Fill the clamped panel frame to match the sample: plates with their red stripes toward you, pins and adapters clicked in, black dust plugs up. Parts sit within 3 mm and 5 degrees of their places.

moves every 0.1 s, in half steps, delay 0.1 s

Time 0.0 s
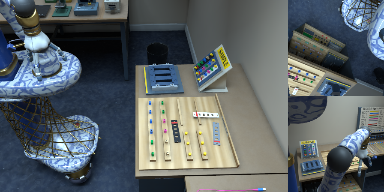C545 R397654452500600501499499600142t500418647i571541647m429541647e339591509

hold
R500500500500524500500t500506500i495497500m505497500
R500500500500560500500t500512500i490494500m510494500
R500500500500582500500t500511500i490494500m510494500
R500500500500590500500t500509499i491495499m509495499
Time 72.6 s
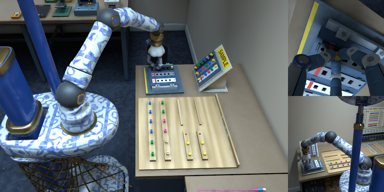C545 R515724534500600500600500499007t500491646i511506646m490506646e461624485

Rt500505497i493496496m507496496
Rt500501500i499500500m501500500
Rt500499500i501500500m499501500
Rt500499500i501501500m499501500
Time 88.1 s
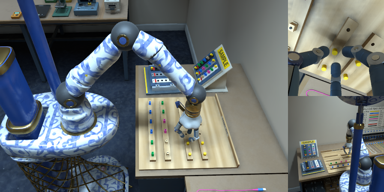C545 R544723408500600500600500499026t500479647i517510647m482510646e484611428

R501534498
R498524499
R498510499
R500502500
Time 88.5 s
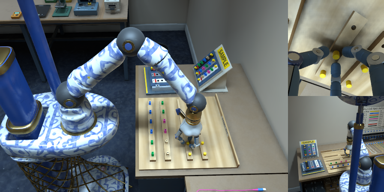C545 R544730407500600500600500499026t500479647i517510647m482510646e486614428

hold
hold
R502498501t500505500i496497500m504498500
hold
Rt500505500i495497500
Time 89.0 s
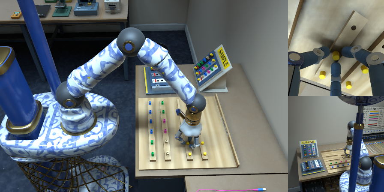C545 R544730407500600500600500499022t500481647i516509647m483509646e486614428

Rt500505500i495498500m504498500
Rt500505500i495498500m504498500
Rt500505500i495497500m504498500
Rt500505500i495497500m504498500
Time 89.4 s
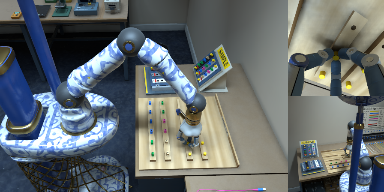C545 R544730407500600500600500499011t500487647i511506647m487507647e486614428

Rt500503498i496497497m503498498
Rt500507496i490494494m509495495
Rt500511493i485491489m514492490
R500498500m515492491
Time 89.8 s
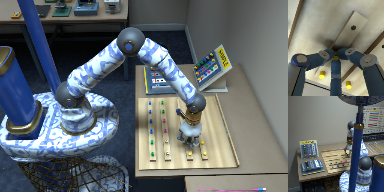C545 R544730407500600500600500499007t500489646i509505647m489507646e486614428

R500482500
R501462503m514492492
R500448519i486493491
R497442539
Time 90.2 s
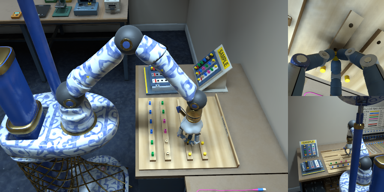C545 R545724408500600500600500499007t500489646i509505646m489506646e485612428

R497452569
R496468594
R494484606
R493494608
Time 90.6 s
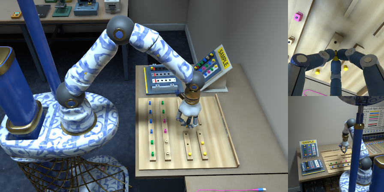C545 R543715427500600500600500499007t500489646i509505646m489506646e477606437

R495498611
R495500611
R495500609
R493500608e490512552
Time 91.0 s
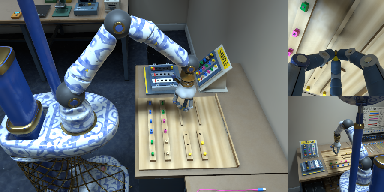C545 R542715452500600500600500499007t500489646i509505646m489506646e475607447

R493500610
R495500611
R493500608
R493500608
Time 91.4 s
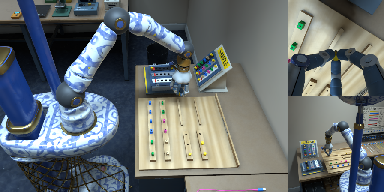C545 R541715476500600500600500499007t500489646i509505646m489506646e473611459

R493500608
R495500609
R495500604
R494500600
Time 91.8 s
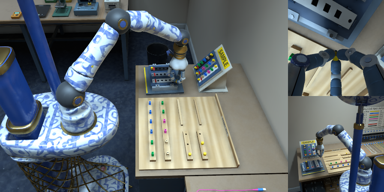C545 R539715500500600499600500499007t500489646i509505646m489506646e473618469

R494502589
R496504577
R497506563
R498510548
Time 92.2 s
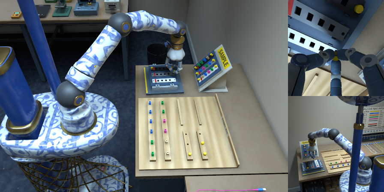C545 R539715516500600499600500499007t500489646i509505646m489506646e474624475

R498514529
R498516512
R499510502
hold
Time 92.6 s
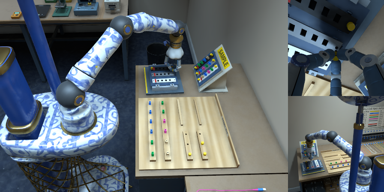C545 R538718521500600500600500500007t500489646i509505646m489506646e475629478

hold
hold
R502504501t500512493i485492490m515490490
R501510503i484491490m516489490
R501510503
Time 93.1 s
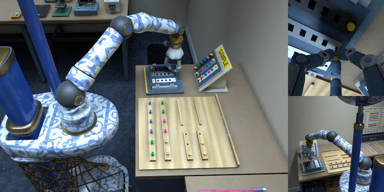C545 R538719521500600500600500500007t500489646i509505646m489506646e475630479

R500508500
R500508500
R500510500
R500512500
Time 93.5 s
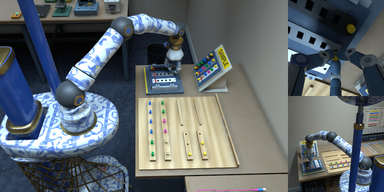C545 R538722522500600500600500500007t500489646i508505646m488506646e475631479

R500514500
R500514500
R500514500
R501516498
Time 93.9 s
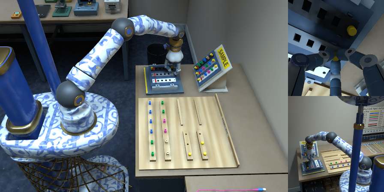C545 R538724522500600500600500499006t500489646i508505646m488506646e476632479

R501518498
R500518500
hold
Ri484491490m517492491
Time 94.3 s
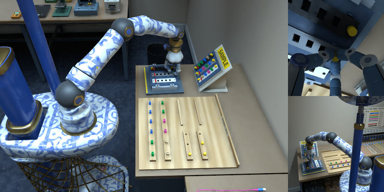C545 R538724522500600500600500499006t500489645i508505645m489506645e476632479

hold
R500514500
R500504500t500512494i485491490m515492491
R500492500
R500492500t500511495i486492491
hold
Ri487493491m514493492
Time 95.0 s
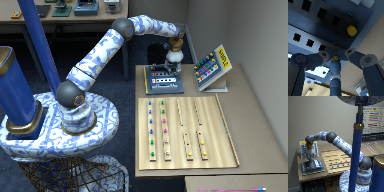C545 R538724522500600500600500499007t500489646i509505646m488506646e476632479

Rt500510495i487493492m513494493
Rt500507496i491495494m509495495
R500498500t500502499i497498498m503498498
Rt500499500i501500500m500500499
Rt500499500m499501500
R498494499t500498500i501501500m499501500
R499480497t500498500i502501500m499501500
R501470492t500495500i506504500m496503500
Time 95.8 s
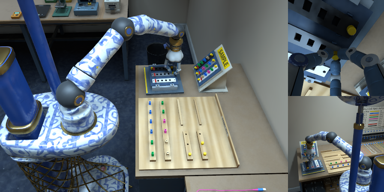C545 R538721522500600500600500500012t500486646i510506646m486507646e475630479

R507474469t500494500i507504500
R511484440t500495500e495468479
R517490417i504502500
R517494404
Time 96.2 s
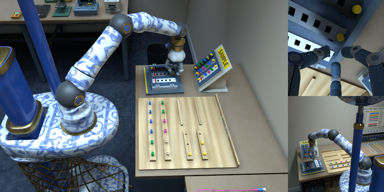C545 R541717510500600500600500500024t500480646i517510646m483510646e475624474

R519498399
R519498399m499501500
R520500397
R520500397
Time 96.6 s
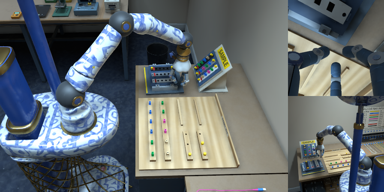C545 R545717490500600501600500500025t500479646i518510646m482510646e476618466

R520498397
R519498399
R519498399
R519500399
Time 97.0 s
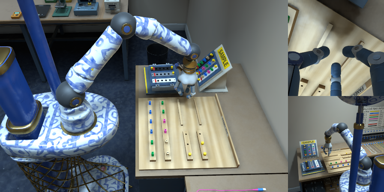C545 R549717465500600500600500500026t500479646i518510646m482511646e480614453

R519500399
R519500399
R519500399
R519500399e517506464
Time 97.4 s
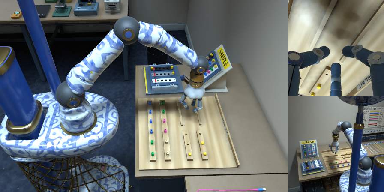C545 R554717442500600500600500500026t500479646i518510646m482511646e483613443

R520500397
R519502400
R519506405
R517512411
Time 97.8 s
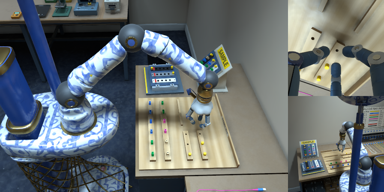C545 R558718420500600501600500500026t500479646i518510646m482511646e488616434

R514522426
R511530445
R505538468
R503540486
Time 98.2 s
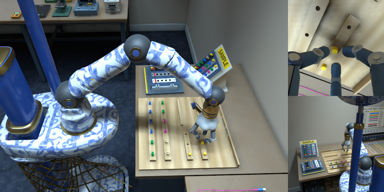C545 R560724407500600501600500499026t500479646i518510646m482511646e493621427

R501534496
R500522500
R500510500
hold
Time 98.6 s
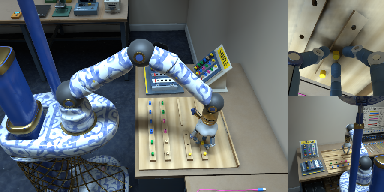C545 R561730407500600500600500499026t500479646i518510646m482511646e494624427

hold
R500500500t500503500i498499500m502499500
Rt500505500i496498500m504498500
hold
R500500500t500505500i496498500m504498500
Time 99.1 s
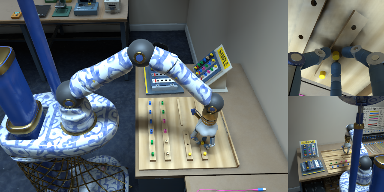C545 R561730407500600500600500499019t500484646i515509646m484509646e495624427

Rt500505500i496498500m504498500
Rt500505500i496498500m504498500
Rt500505500i496498500m504498500
Rt500503500i496498500m504497500
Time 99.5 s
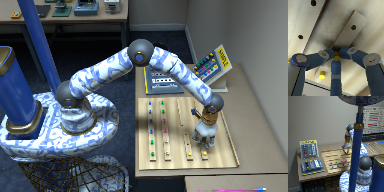C545 R561730407500600500600500499010t500489647i512507647m488507647e495624427

Rt500502499i498499499m503498499
Rt500507496i492495495m508495495
R500498500t500511493i487492491m513492491
R500482500t500512493i486492491m515492490
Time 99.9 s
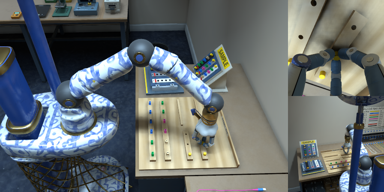C545 R561730407500600500600500499008t500489647i511506646m489507647e495624427

R499464504m514492491
R492448516
R483442534
R472452562
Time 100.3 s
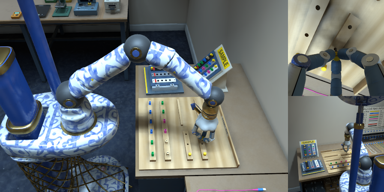C545 R560721409500600500600500499007t500490646i510506646m489507646e492620428

R462468584
R458482593
R455494596
R454498598
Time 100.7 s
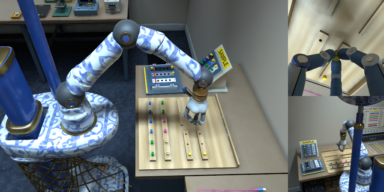C545 R551715428501600500600499499007t500490646i510506646m489507646e483611436

R456500599e466484547
R456500599
R454500598
R455500596
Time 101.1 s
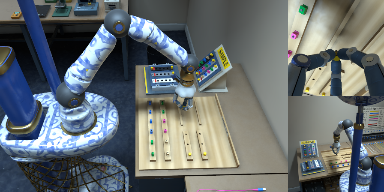C545 R540715453500600500600500499007t500490646i510506646m489507646e473606448

R457500597
R456500599
R454500598
R455500596
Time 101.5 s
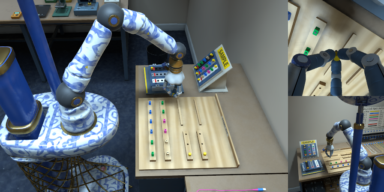C545 R530715474500600500600500499007t500490646i510506646m489507646e466605456

R454498598
R454500598
R455500596
R458500593
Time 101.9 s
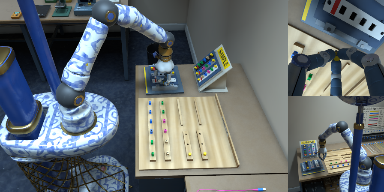C545 R521715493500600499600500499007t500490646i510506646m489507646e462605462

R460500590e477514541
R463502580i486494492m513491492
R469504570
R476504555
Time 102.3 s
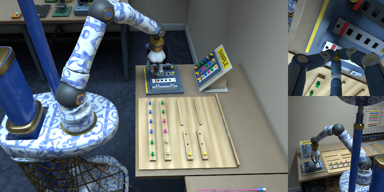C545 R512716514500600499600500499007t500490646i510506646m489506646e457609473

R481508542
R487514525
R495516509
R499510502
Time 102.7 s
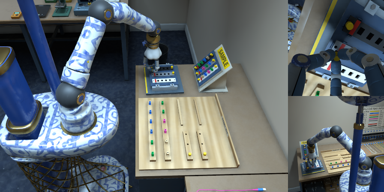C545 R509718520500600499600500499007t500490646i510506646m489506646e456612476

hold
hold
hold
R500506500t500512494i484492491m515490490
R498512499i484492490m516490489
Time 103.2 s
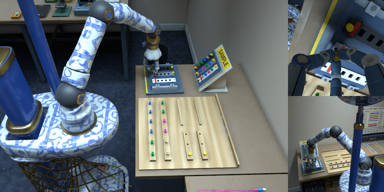C545 R509719520500600500600500499007t500490646i510506646m489506646e457612476

R498514499t500512493
R500514500
R501514498
R500514500
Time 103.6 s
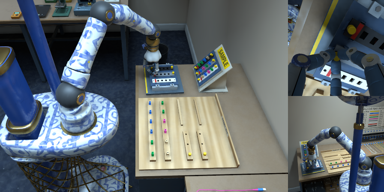C545 R509722520500600500600500499007t500490646i510506646m489506646e457613477

R500514500
R502514501
R500514500
R500516500
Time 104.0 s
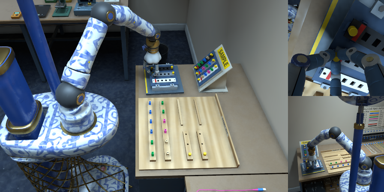C545 R509724520500600500600500499006t500490646i510505645m489506645e458614478

R500516500
hold
hold
R499502502t500512494i486492492m516492492
R499492502
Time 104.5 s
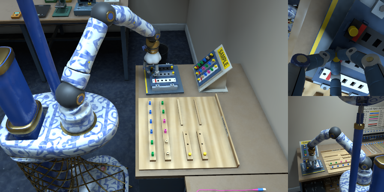C545 R509724520500600500600500499007t500490645i509505645m489506645e458614478

R500492500t500511495i487493493m515492492
Rt500510495i488493493m514492492
Rt500509496i489494494m512493494
Rt500507496i491496495m509494494
Rt500505498i494497497m507496497
R501498503t500502499i498499499m502499499
Rt500500499i501500500m500501500
Rt500499500i501501500m500501500
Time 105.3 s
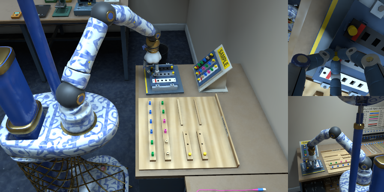C545 R509724520500600500600500499009t500488647i510506646m487506647e458614478

R500496500t500499499i502501499m499501499
R501482498t500498500i502501500m499501499
R501468492t500493499i505503500m496503499
R508472467t500492500i506503501m495503500
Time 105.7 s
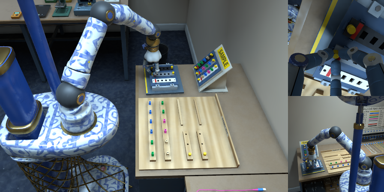C545 R509721520500600500600500499013t500486646i512507645m486508646e457613477

R518482438i505503501m497502501
R524490415
R528494404
R527498399
